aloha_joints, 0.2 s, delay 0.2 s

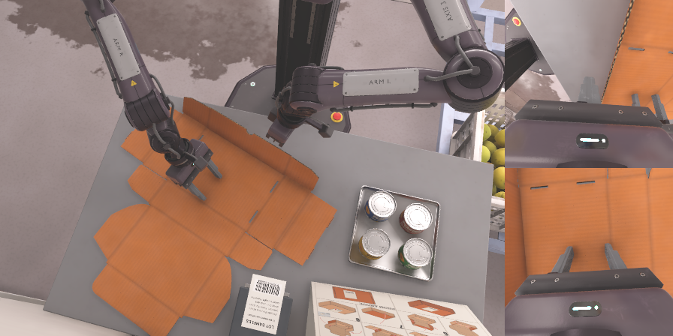R joints 75 25 -105 75 -41 8 58, 542 -11 18, 8 48 -87, 99 -15 0, 60. L joints 84 44 -109 119 -61 -14 62, 366 105 65, 4 -18 -98, 99 -14 7, 0. Torso joints 764. Base. Camera 833 269 1119, -32 -17 -93, -42 91 -2
[1.464, 0.776, -1.901, 2.084, -1.059, -0.250, 1.083, 0.00, 1.306, 0.438, -1.828, 1.301, -0.720, 0.132, 1.016, 0.54, 0.764, 0.000, 0.000, 0.000]

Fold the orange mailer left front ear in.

[1.411, 1.015, -2.062, 2.141, -0.816, -0.601, 0.777, 0.00, 1.288, 0.423, -1.842, 1.279, -0.713, 0.126, 1.008, 0.55, 0.764, 0.000, 0.000, 0.000]
